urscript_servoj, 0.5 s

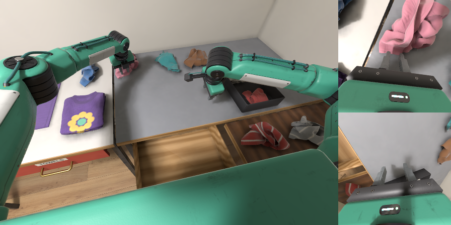R joints 72 57 -76 125 60 -96 -26, 529 -278 904, 30 -17 -94, 95 5 30, 50. L joints 87 5 -106 42 84 -67 60, 837 88 838, 29 10 -95, 32 -95 0, 26. Torso joints 587. Base. Head -12 54. Camera 127 -17 1368, 57 -12 -81, -21 -98 0
servoj([1.2515, 0.9869, -1.3295, 2.1763, 1.0547, -1.6740, -0.4620]) # right
rq_move(139) # right
servoj([1.5180, 0.0917, -1.8506, 0.7408, 1.4652, -1.1664, 1.0530]) # left
rq_move(196) # left
set_torso([0.587])
set_base([0.000, 0.000, 0.0000])
set_head([-0.2114, 0.9416])

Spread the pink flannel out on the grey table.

servoj([1.4780, 0.0502, -1.8384, 0.6296, 1.4664, -1.1448, 0.9896]) # left
set_base([0.000, 0.000, -0.0002])
